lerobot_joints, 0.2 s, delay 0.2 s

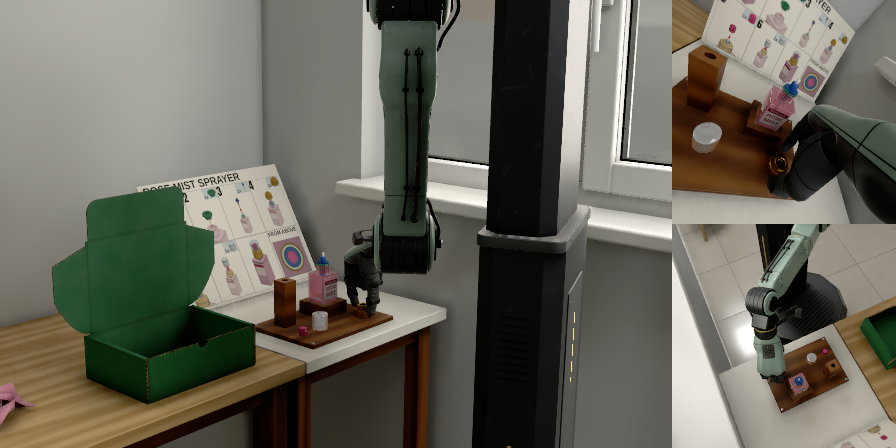R joints 72 7 88 21 -64 -36, 319 -471 40, 0 0 -100, 77 -64 0, 28, tips 20 23 149, 20 89 150, 8 53 90, -14 48 80. Torso joints 744. Camera -366 1412 669, 36 -91 -22, -93 -37 1
{"j1.pos": 72.1, "j2.pos": 6.5, "j3.pos": 88.2, "j4.pos": 21.0, "j5.pos": -63.6, "j6.pos": -36.3, "grip.pos": 24, "thumb_x.pos": 19.6, "thumb_y.pos": 23.3, "thumb_z.pos": 149.0, "index_x.pos": 19.7, "index_y.pos": 88.5, "index_z.pos": 150.0, "middle_x.pos": 7.5, "middle_y.pos": 52.7, "middle_z.pos": 89.7, "ring_x.pos": -13.8, "ring_y.pos": 48.3, "ring_z.pos": 79.6, "t1.pos": 744.1}

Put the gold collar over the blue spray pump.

{"j1.pos": 72.0, "j2.pos": 6.5, "j3.pos": 86.9, "j4.pos": 21.3, "j5.pos": -62.1, "j6.pos": -36.9, "grip.pos": 18, "thumb_x.pos": 19.6, "thumb_y.pos": 28.4, "thumb_z.pos": 148.9, "index_x.pos": 19.7, "index_y.pos": 83.5, "index_z.pos": 150.0, "middle_x.pos": 7.4, "middle_y.pos": 52.7, "middle_z.pos": 89.8, "ring_x.pos": -13.6, "ring_y.pos": 48.3, "ring_z.pos": 79.9, "t1.pos": 744.1}
